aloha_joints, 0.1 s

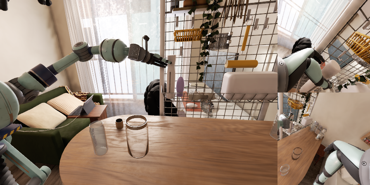R joints 157 2 -91 65 -64 102 -115, 378 70 596, 0 0 -100, 100 0 0, 96, tips 15 -12 123, 21 106 124, 4 106 125, -13 107 122. L joints -46 132 42 78 51 -63 167, 728 533 388, 92 10 -37, 16 -98 12, 71, tips 15 -4 125, 21 -90 126, 4 -90 125, -12 -91 121. Torso joints 384. Camera 692 -226 485, -17 92 -34, 98 16 -6
[-0.802, 2.300, 0.741, 1.359, 0.891, -1.095, 2.906, 0.74, 0.015, -0.004, 0.125, 0.021, -0.090, 0.126, 0.004, -0.090, 0.125, -0.012, -0.091, 0.121, 2.733, 0.039, -1.592, 1.137, -1.109, 1.777, -2.000, 1.00, 0.015, -0.012, 0.123, 0.021, 0.106, 0.124, 0.004, 0.106, 0.125, -0.013, 0.107, 0.122, 0.384]

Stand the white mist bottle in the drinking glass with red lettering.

[-0.890, 2.380, 0.764, 1.180, 0.938, -1.016, 2.862, 0.62, 0.015, -0.011, 0.125, 0.021, -0.083, 0.126, 0.004, -0.081, 0.125, -0.012, -0.082, 0.121, 2.733, 0.038, -1.592, 1.135, -1.109, 1.777, -2.000, 1.00, 0.015, -0.012, 0.123, 0.021, 0.106, 0.124, 0.004, 0.106, 0.125, -0.013, 0.107, 0.122, 0.384]
